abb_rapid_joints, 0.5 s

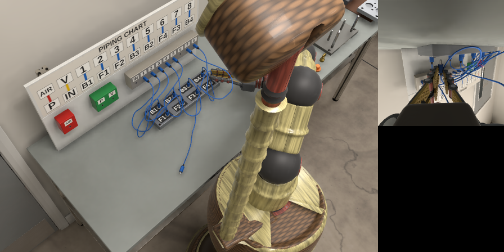R joints 44 34 68 54 86 89 23, 601 -172 77, 66 75 -5, -75 66 -1, 12. Torso joints 264. Base. Camera -272 497 1287, 48 -30 -83, -50 -87 2
MoveAbsJ [44.5,33.7,68.1,54.3,85.9,88.8,23.0], vmax, fine, tool0;
g_MoveTo 12.4;
Set_torso [264.1];
Set_base [0.0,0.0,0.0];

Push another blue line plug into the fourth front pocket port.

MoveAbsJ [44.5,34.8,68.1,53.7,85.9,88.9,22.1], vmax, fine, tool0;
g_MoveTo 0.5;
